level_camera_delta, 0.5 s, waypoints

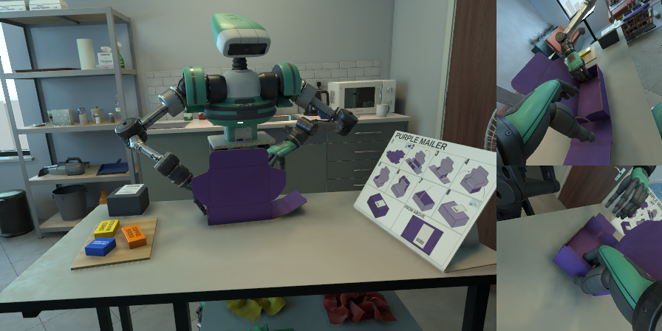R -162 430 1043, 6 100 3, 94 -7 33, 3, tips 16 40 123, 21 60 124, 4 57 125, -13 55 121, -27 56 108. L 63 335 1121, -23 97 -9, 87 24 44, 92, tips 15 6 124, 21 -100 126, 4 -102 125, -13 -100 121, -27 -98 106. Base. Camera 456, -1 25 97, 100 5 0

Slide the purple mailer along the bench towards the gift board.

R490500485500500499497t498530485i499482492m502490495r501496499l500500500 L495500499500500500488t499495500i500506499m500508500r500505500l500502502 B500500500
